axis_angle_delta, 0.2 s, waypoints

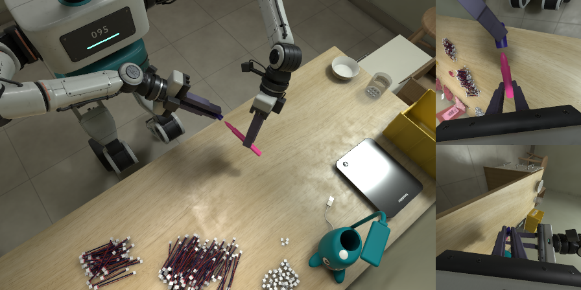R 472 152 138, 52 65 -55, 15 56 81, 12. L 591 188 103, 16 -44 -88, -39 79 -47, 22. Camera 862 -144 885, -36 28 -89, 60 80 1

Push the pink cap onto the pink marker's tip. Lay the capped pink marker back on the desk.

right position: 0.4 0.1 -0.1; rotation: -0.98 -0.17 0.00 1.6; gripper: 0.0
left position: 0.0 0.0 0.0; gripper: 0.0
